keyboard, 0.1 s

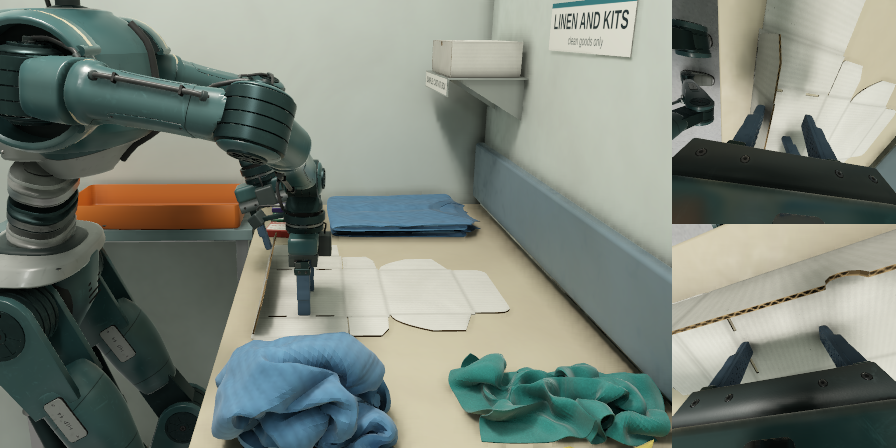R -50 440 1046, 1 100 0, 2 0 100, 94. L -100 381 1190, 29 96 0, 96 -29 3, 53. Base. Camera 455, 0 28 96, 100 0 0

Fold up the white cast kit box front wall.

L> d2 f3 x9
